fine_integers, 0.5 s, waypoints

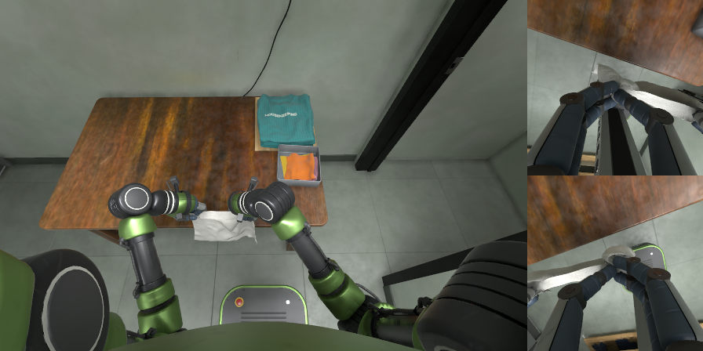R 364 61 294, 17 7 -98, -23 -97 -10, 0, tips 0 -7 146, 12 6 147, -12 4 147. L 364 217 295, 17 -7 -98, 23 -97 11, 0, tips 0 7 145, 12 -5 147, -12 -4 147. Base. Head 0 60. Camera 89 1 1006, 50 0 -86, 0 -100 0
36385,6056,29412,-30228,3708,-2468,0,0,-663,14598,1151,557,14720,-1151,442,14722,36444,21695,29453,30221,3672,2442,0,0,683,14521,1152,-467,14667,-1152,-370,14694,0,0,0,-6,10496

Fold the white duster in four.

36946,6026,29211,-30242,3716,-2357,0,0,609,14014,1152,-437,14312,-1151,-550,14301,37010,21675,29265,30241,3677,2333,0,0,-496,13971,1152,402,14277,-1151,644,14230,182,-9,-9,20,10492
